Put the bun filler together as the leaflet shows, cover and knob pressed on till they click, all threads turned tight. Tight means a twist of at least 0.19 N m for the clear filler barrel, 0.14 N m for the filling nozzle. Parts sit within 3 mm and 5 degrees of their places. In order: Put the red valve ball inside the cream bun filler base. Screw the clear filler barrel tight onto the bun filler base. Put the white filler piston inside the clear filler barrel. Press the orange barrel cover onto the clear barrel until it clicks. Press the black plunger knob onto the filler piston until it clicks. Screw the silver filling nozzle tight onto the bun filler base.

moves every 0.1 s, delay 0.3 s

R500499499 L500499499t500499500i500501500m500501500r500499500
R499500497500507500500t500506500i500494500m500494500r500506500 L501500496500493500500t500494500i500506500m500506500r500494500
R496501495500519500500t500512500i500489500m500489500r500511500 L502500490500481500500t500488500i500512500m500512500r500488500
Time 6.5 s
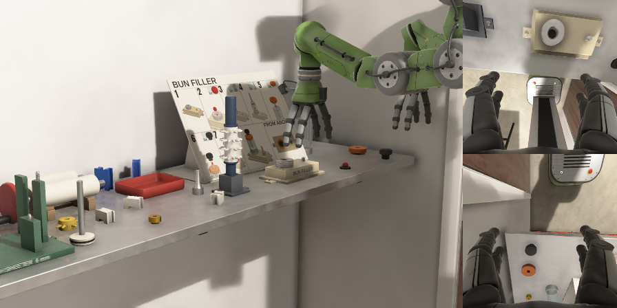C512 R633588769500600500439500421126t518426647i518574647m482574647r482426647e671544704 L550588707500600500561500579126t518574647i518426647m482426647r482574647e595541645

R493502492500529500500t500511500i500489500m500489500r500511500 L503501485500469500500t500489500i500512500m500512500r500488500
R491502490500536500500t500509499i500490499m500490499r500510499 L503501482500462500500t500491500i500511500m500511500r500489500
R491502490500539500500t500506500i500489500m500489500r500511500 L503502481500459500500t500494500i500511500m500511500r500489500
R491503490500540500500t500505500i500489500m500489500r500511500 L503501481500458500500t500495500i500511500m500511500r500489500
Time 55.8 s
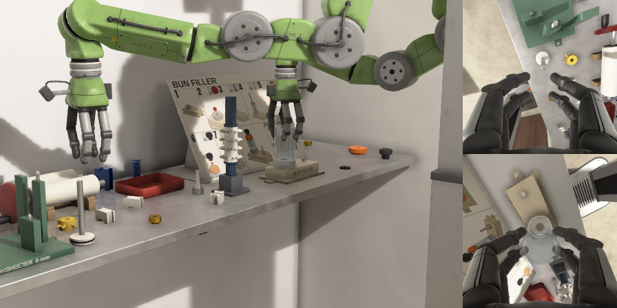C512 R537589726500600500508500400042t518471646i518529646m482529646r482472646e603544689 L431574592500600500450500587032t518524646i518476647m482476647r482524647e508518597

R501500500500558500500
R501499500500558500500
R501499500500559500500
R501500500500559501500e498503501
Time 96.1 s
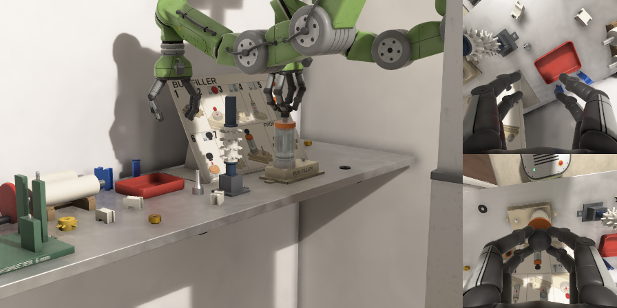C512 R536569726500600500426500433021t520482645i518520646m482519645r482481646e601529690 L464571695500600500404500473061t518538647i518462647m482463647r482537647e517529643

R481475513t499497502i500502501m500502501r500497501
R478474515500499500500t499497502i500502501m500502501
R476473517i500502501m500502501r500498501
R477474518t500498501
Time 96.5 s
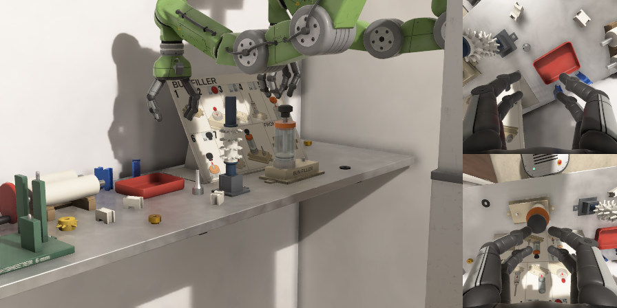C512 R530559730500600500426500433027t520479645i518522646m482521646r482478646e594522694 L464571695500600500404500473061t518538647i518462647m482463647r482537647e517529643

R479473517501499501500
R482474515501498501500m500501500
R485478513
R489483510
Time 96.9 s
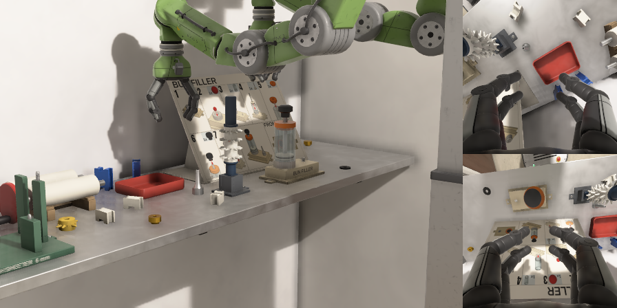C512 R520548737501600500427500432031t519476646i518524647m482523647r482476647e583511701 L464571695500600500404500473061t518538647i518462647m482463647r482537647e518529643

R494491505
hold
R501499499
hold
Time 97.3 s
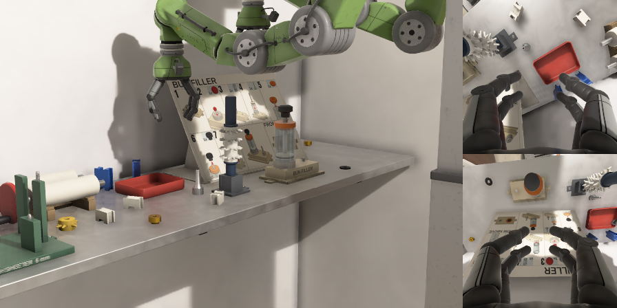C512 R515541742500600500428500431031t519476647i518524647m482524647r482476647e578505704 L464571695500600500404500473061t518538647i518462647m482463647r482537647e518529643

hold
hold
hold
L502500500
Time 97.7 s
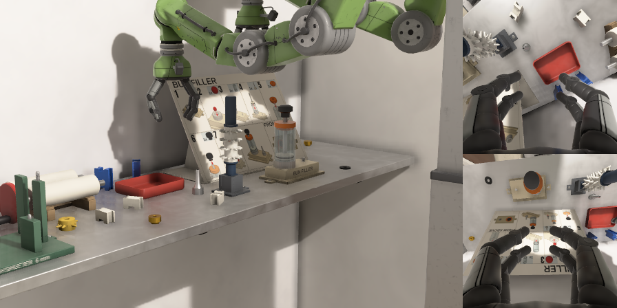C512 R515541742500600500428500431031t519476647i518524647m482524647r482476647e578505704 L464571695500600500404500473061t518538647i518462647m482463647r482537647e518529643

hold
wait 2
B499503500
B497512500
B493524500
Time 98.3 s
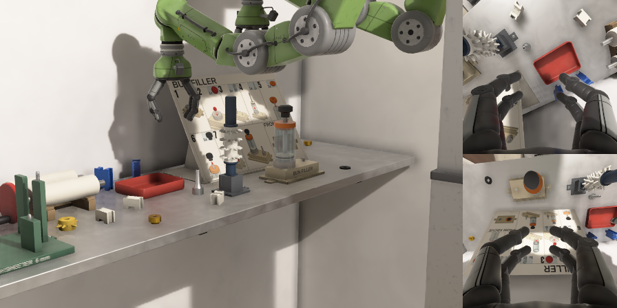C512 R515541742500600501428500431031t519476647i518524647m482524647r482476647e578505704 L464571696500600500404500473061t518538647i518462647m482463647r482537647e518529643

B489536500
B486547500
B484554500
B483558500
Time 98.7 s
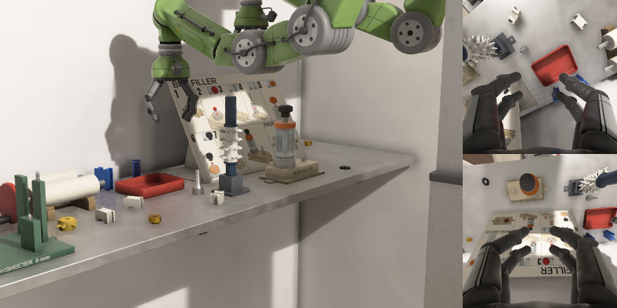C512 R512542735500600500428500431031t519476647i518524647m482524647r482476647e574505696 L461572689500600499404499473061t518538647i518462647m482463647r482537647e514529634

B483558500
B484555500
B485549499
B488541500
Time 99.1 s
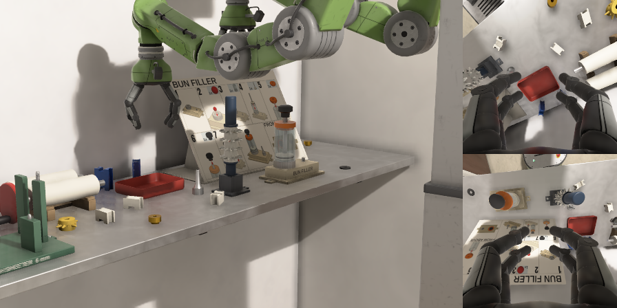C512 R501541707500600501428501431031t519476647i518524647m482524647r482476647e565505673 L450571661500600501404500473061t518538647i518462647m482463647r482537647e505529612

B491530500
B495517500
hold
hold
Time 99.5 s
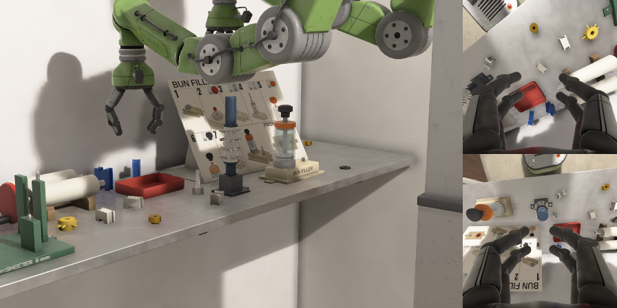C512 R495541692500600501428501431031t519476647i518524647m482524647r482476647e559505656 L444571646500600501404500474061t518538647i518462647m482463647r482537647e499529595

hold
hold
hold
hold
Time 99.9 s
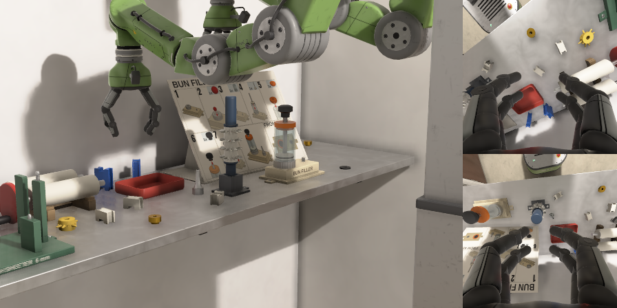C512 R496541693500600500428500431031t519476647i518524647m482524647r482476647e558505655 L445571647500600500404500474061t518538647i518462647m482463647r482537647e498529594

hold
hold
hold
hold
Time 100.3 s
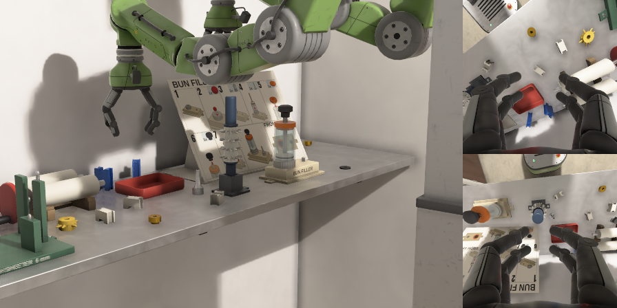C512 R495541692500600501428500431031t519476647i518524647m482524647r482476647e558505655 L445571646500600500404500473061t518538647i518462647m482463647r482537647e498529593

R500500500500487500500t499501500i500499500m500499500r500501500
R497501498500474500500
R494501496500465500500
R493501496500461500500
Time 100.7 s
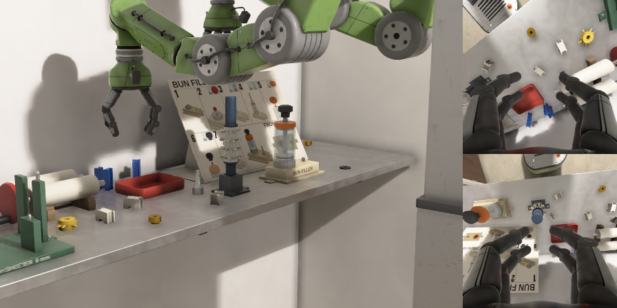C512 R495541692500600500432500426031t519476647i518524647m482524647r482476647e558505655 L445571646500600500404500474061t518538647i518462647m482463647r482537647e498529593

R493501497500459500500
R494502498500458500500
R493502498500458500500
R493502498500458501500e493500502
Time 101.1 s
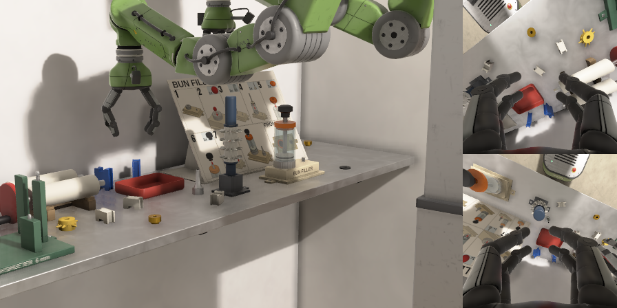C512 R492542691500600500480500402030t518477647i518523647m482523647r482477647e556502655 L445571646500600500404500474061t518538647i518462647m482463647r482537647e498529593

R493501497500458501500e493502502
R494502497500459500500e493503502
R494500498500459500500e492500502
R494502498500458500500e493503502 Le498498501
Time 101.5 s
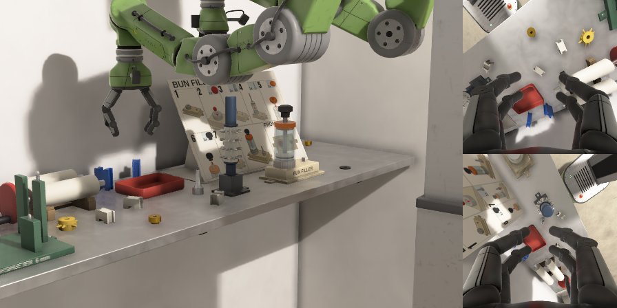C512 R489544691500600500540500409030t518477647i518523647m482523647r482477647e554501655 L445572646500600500404500474061t518538647i518462647m482463647r482537647e498529593

R493501498500458501500e493499501
R494502497500458501500e494500501
R494502497500458501500e493501501
R493502498500458501500e492503502 Le498499501
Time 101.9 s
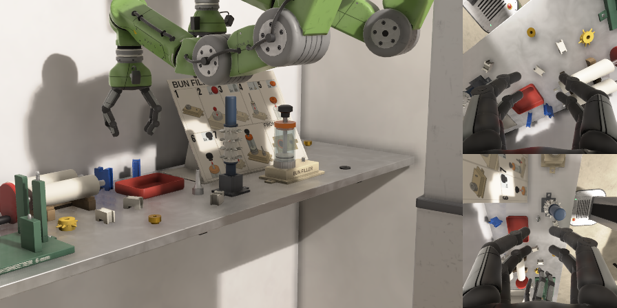C512 R485544690500600500585500448030t518477647i518523647m482523647r482477647e552501655 L445571646500600500404500474061t518538647i518462647m482463647r482537647e498529593

R493502498500459500500e492500502
R494502498500459500500e492499501
R494504497500458501500e493501501
R494507497500458501500e493505501 Le498499501
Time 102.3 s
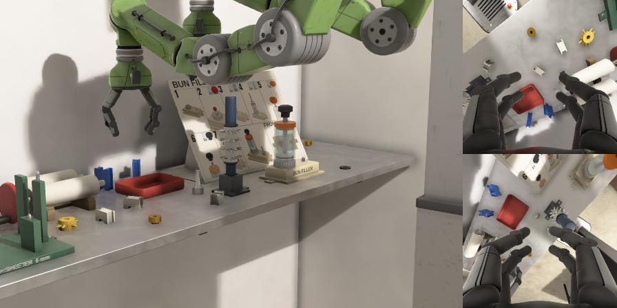C512 R482545690500600500600500506030t518477647i518523647m482523647r482477647e549501656 L445571646500600500404500474061t518538647i518462647m482463647r482537647e498529593

R494512498500458501500e494505501
R494520498500459501500
R494534498500462501500
R495546498500467500500
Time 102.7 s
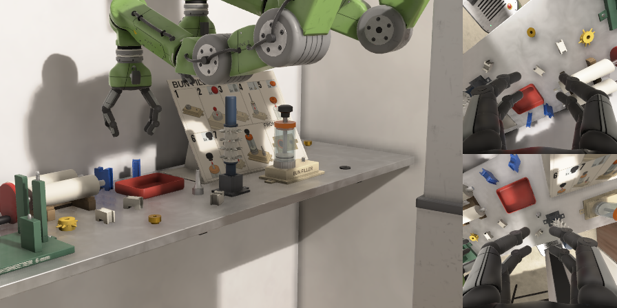C512 R478550689500600500574500568030t518477647i518523647m482523647r482477647e547502656 L445571646500600500404500474061t518538647i518462647m482463647r482537647e498529593

R497555498500478500500
R499559499501489501500
R501558499
R502552499
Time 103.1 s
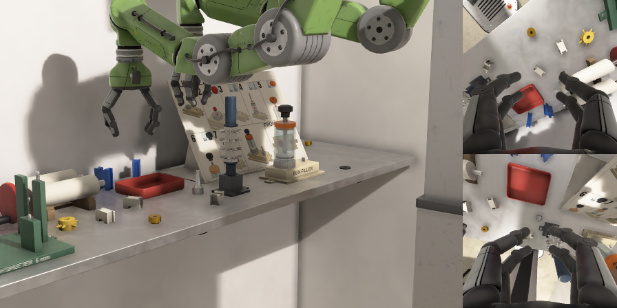C512 R476567688501600499542500591030t518477647i518523647m482523647r482477647e545509656 L445571646500600500404500474061t518538647i518462647m482463647r482537647e498529593

R502541499
R502529499
R501514499
hold
